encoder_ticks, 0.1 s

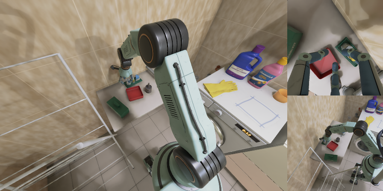R joints -1 32 88 5 41 65, 594 21 110, 21 6 -98, 38 -93 2, 40, tips 0 -28 147, 25 14 147, -24 14 146. Torso joints 285. Base. Camera 36 174 667, 52 -29 -80, -49 -87 0
2042,2416,3048,2107,2511,2784,40,0,-28,147,25,14,147,-24,14,146,285,0,0,2048

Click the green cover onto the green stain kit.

2008,2378,3108,2073,2491,2734,40,0,-29,147,24,14,147,-24,14,146,285,0,0,2048
